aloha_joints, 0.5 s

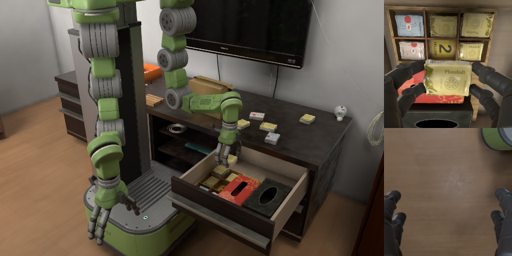R joints 42 -13 24 104 112 157 -20, 319 -415 545, 0 0 -100, 0 100 0, 126, tips 18 -74 147, 18 74 147, -18 74 147, -18 -74 147. L joints -10 -13 14 108 125 140 46, 376 145 499, 0 1 -100, 0 100 1, 63, tips 18 39 147, 18 -40 147, -18 -40 147, -18 40 146. Torso joints 430. Base. Camera 951 -885 1271, -52 71 -47, 80 59 0
[-0.180, -0.231, 0.242, 1.893, 2.190, 2.445, 0.805, 0.50, 0.018, 0.039, 0.147, 0.018, -0.040, 0.147, -0.018, -0.040, 0.147, -0.018, 0.040, 0.146, 0.740, -0.221, 0.426, 1.821, 1.957, 2.739, -0.353, 1.00, 0.018, -0.074, 0.147, 0.018, 0.074, 0.147, -0.018, 0.074, 0.147, -0.018, -0.074, 0.147, 0.430, 0.000, 0.000, 0.000]

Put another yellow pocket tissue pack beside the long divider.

[-0.219, -0.217, 0.219, 1.887, 2.227, 2.414, 0.875, 0.48, 0.018, 0.037, 0.146, 0.018, -0.038, 0.147, -0.018, -0.038, 0.147, -0.018, 0.037, 0.146, 0.740, -0.221, 0.426, 1.821, 1.958, 2.739, -0.353, 1.00, 0.018, -0.074, 0.147, 0.018, 0.074, 0.147, -0.018, 0.074, 0.147, -0.018, -0.074, 0.147, 0.430, 0.000, 0.000, 0.000]
